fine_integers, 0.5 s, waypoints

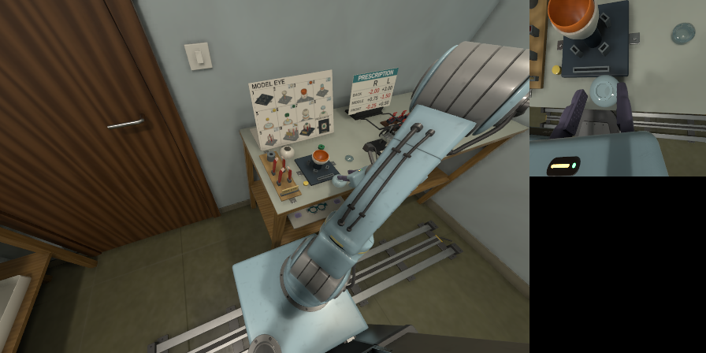R 315 -311 72, 72 13 -68, 17 -99 -1, 46. Base. Camera 11 158 601, 59 -22 -78, -35 -94 0
31491,-31131,7191,-28049,-2283,-12216,4600,0,0,0

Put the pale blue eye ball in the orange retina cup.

31871,-29948,5423,-28102,-2278,-12143,4600,1,-22,0
